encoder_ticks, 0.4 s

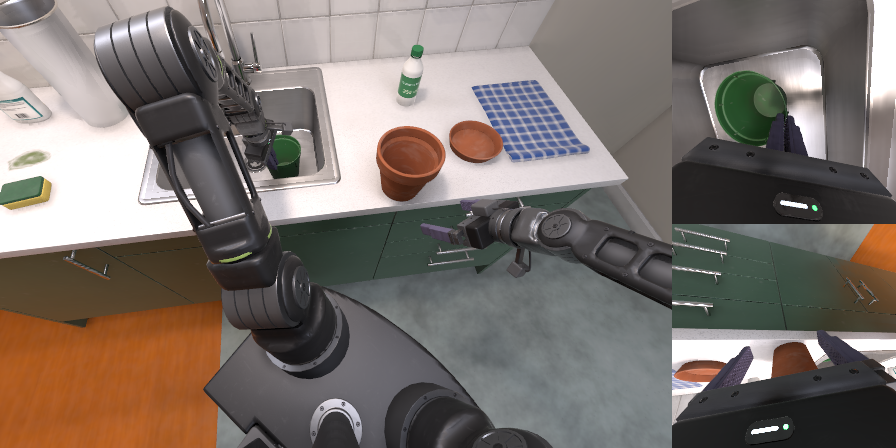R joints 25 23 45 130 -6 15 -51, 446 42 974, 23 61 -76, -93 36 0, 110. L joints 36 15 -15 113 -7 27 68, 374 544 866, 19 8 -98, -89 -40 -21, 5. Torso joints 572. Camera 24 41 1562, 38 29 -88, 60 -80 0
2333,2310,2555,3529,1975,2213,1465,110,2453,2220,1877,3329,1965,2355,2826,5,572

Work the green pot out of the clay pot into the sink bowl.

2333,2310,2555,3529,1975,2213,1465,110,2452,2219,1877,3331,1964,2354,2828,21,572
